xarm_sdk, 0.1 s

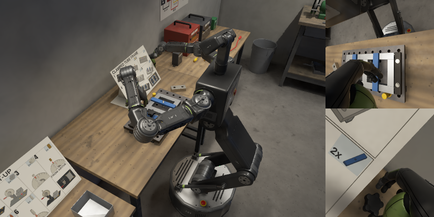R 677 -370 865, -1 0 -100, 99 12 -1, 52, tips 15 13 124, 24 81 126, 7 81 126, -10 40 66, -21 39 59. L 370 298 1070, 43 11 -90, 69 60 40, 64, tips 15 -7 124, 24 -86 126, 6 -86 125, -10 -41 66, -22 -39 60. Base. Camera -221 1087 1892, 36 -67 -65, -88 -47 1
right.set_servo_cartesian([676.7, -369.9, 864.5, -179.6, 0.0, 97.0])
right.set_gripper_position(463)
right.move_thumb(14.9, 13.4, 124.2)
right.move_index(24.1, 80.8, 125.5)
right.move_middle(6.7, 80.6, 125.6)
right.move_ring(-9.8, 40.2, 66.0)
right.move_little(-21.2, 39.3, 59.5)
left.set_servo_cartesian([370.3, 298.2, 1070.5, 156.0, 10.7, 126.5])
left.set_gripper_position(569)
left.move_thumb(15.5, -6.9, 124.1)
left.move_index(24.0, -86.2, 125.7)
left.move_middle(6.1, -86.2, 125.3)
left.move_ring(-10.3, -40.5, 65.8)
left.move_little(-21.6, -38.9, 59.8)
base.move(0.0, 0.0, 0.0)

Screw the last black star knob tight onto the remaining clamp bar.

right.set_servo_cartesian([676.5, -369.6, 854.2, -179.7, 0.1, 97.0])
right.set_gripper_position(394)
right.move_thumb(14.9, 17.4, 124.2)
right.move_index(24.1, 75.8, 125.5)
right.move_middle(6.7, 74.6, 125.6)
right.move_ring(-9.9, 40.2, 65.8)
right.move_little(-20.7, 39.0, 59.1)
left.set_servo_cartesian([370.3, 298.1, 1070.5, 156.0, 10.7, 126.5])
left.set_gripper_position(572)
left.move_thumb(15.5, -6.5, 124.4)
left.move_index(24.1, -86.0, 125.7)
left.move_middle(5.8, -86.4, 125.3)
left.move_ring(-10.3, -40.6, 65.8)
left.move_little(-21.6, -39.4, 59.7)
base.move(0.0, 0.1, 0.0)
